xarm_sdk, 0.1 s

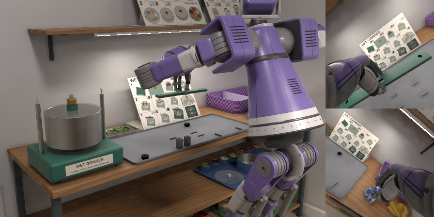R 378 -423 293, 0 0 -100, 99 15 0, 16, tips 15 31 124, 23 62 126, 7 62 125, -10 40 66. L 436 95 243, 0 0 -100, -99 -12 0, 29, tips 15 -24 124, 23 -68 126, 6 -68 125, -10 -42 56. Base. Camera -968 1081 610, 82 -51 -26, -53 -85 0
right.set_servo_cartesian([378.1, -423.4, 292.8, -180.0, 0.1, 98.4])
right.set_gripper_position(143)
right.move_thumb(15.1, 31.0, 124.2)
right.move_index(23.3, 62.0, 125.5)
right.move_middle(6.8, 62.4, 125.0)
right.move_ring(-9.9, 40.3, 66.1)
left.set_servo_cartesian([435.7, 94.7, 243.1, -179.8, -0.1, -83.4])
left.set_gripper_position(254)
left.move_thumb(15.1, -24.1, 124.3)
left.move_index(23.1, -67.6, 125.8)
left.move_middle(5.8, -68.0, 125.0)
left.move_ring(-9.9, -42.3, 56.1)
base.move(0.0, 0.0, 0.0)

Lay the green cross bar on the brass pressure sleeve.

right.set_servo_cartesian([377.9, -423.5, 292.5, -179.9, 0.2, 98.5])
right.move_thumb(15.1, 30.6, 124.5)
right.move_middle(6.9, 61.9, 124.9)
right.move_ring(-9.9, 40.3, 65.5)
left.set_servo_cartesian([441.2, 148.0, 270.1, -179.9, 0.1, -83.3])
left.set_gripper_position(125)
left.move_thumb(17.0, -44.1, 119.1)
left.move_index(21.9, -55.8, 122.7)
left.move_middle(6.3, -60.1, 122.3)
left.move_ring(-9.9, -42.3, 56.0)
base.move(0.0, 0.2, 0.0)
